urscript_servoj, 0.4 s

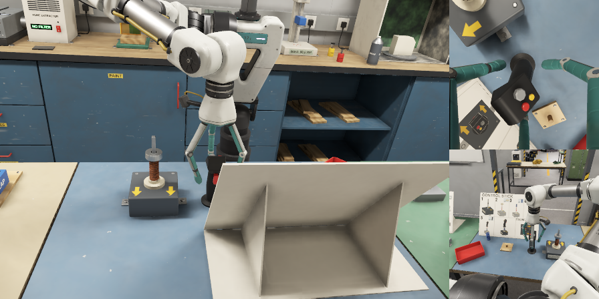R joints 125 37 -126 98 -67 72 106, 533 -135 77, 0 0 -100, -54 84 0, 64, tips 0 -39 199, 33 19 199, -33 19 200. Torso joints 291. Base. Camera 1224 -206 526, -87 12 -48, 9 99 8
servoj([2.1885, 0.6502, -2.1935, 1.7018, -1.1775, 1.2620, 1.8521])
rq_move(162)
set_thumb([0.000, -0.039, 0.199])
set_index([0.033, 0.019, 0.199])
set_middle([-0.033, 0.019, 0.200])
set_torso([0.291])
set_base([0.000, 0.000, 0.0000])

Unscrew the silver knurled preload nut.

servoj([2.3375, 0.6500, -2.1464, 1.6363, -1.0511, 1.4321, 1.8665])
rq_move(159)
set_thumb([0.000, -0.038, 0.199])
set_index([0.034, 0.019, 0.199])
set_middle([-0.032, 0.018, 0.200])
set_base([0.000, 0.000, 0.0001])
